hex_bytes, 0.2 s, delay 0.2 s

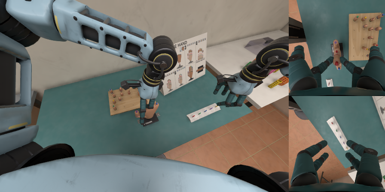R 350 367 232, 0 100 0, 14 0 99, 45, tips 19 -31 131, 19 31 131, -19 31 131, -19 -31 131. L -13 353 201, -25 97 -6, -23 0 97, 112, tips 19 84 122, 19 -84 122, -19 -14 131, -19 14 131. Base. Camera 568, 0 83 55, 100 0 0

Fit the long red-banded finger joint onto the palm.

80080080080080080097C80080080080080080080080080080080080083480583D800800800000800800800800800800800800800800800800800800800
